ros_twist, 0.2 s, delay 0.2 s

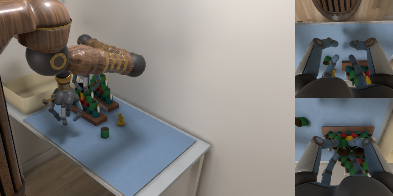R 577 183 198, 0 0 -100, 71 70 0, 48, tips 0 -34 178, 33 0 178, 0 33 178, -34 0 178. L 352 77 149, 0 0 -100, -69 72 0, 56, tips 0 38 179, 38 0 178, 0 -38 179, -38 0 178. Base. Camera -380 -985 1021, 69 52 -50, 63 -77 7

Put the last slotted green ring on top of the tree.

right_twist: {linear: {x: 0.021, y: -0.036, z: 0.125}, angular: {x: 0.00, y: 0.00, z: -0.02}}
right_gripper: {position: 0.054}
right_thumb: {thumb_x: 0.000, thumb_y: -0.005, thumb_z: 0.003}
right_index: {index_x: 0.000, index_y: 0.000, index_z: 0.000}
right_middle: {middle_x: 0.000, middle_y: 0.006, middle_z: 0.002}
right_ring: {ring_x: -0.007, ring_y: 0.000, ring_z: 0.002}
left_twist: {linear: {x: 0.109, y: -0.084, z: -0.021}, angular: {x: 0.00, y: 0.00, z: 0.00}}
left_gripper: {position: 0.056}
left_thumb: {thumb_x: 0.000, thumb_y: 0.000, thumb_z: 0.000}
left_index: {index_x: 0.000, index_y: 0.000, index_z: 0.000}
left_middle: {middle_x: 0.000, middle_y: 0.000, middle_z: 0.000}
left_ring: {ring_x: 0.000, ring_y: 0.000, ring_z: 0.000}
cmd_vel: {linear: {x: 0.000, y: 0.000}, angular: {z: 0.00}}
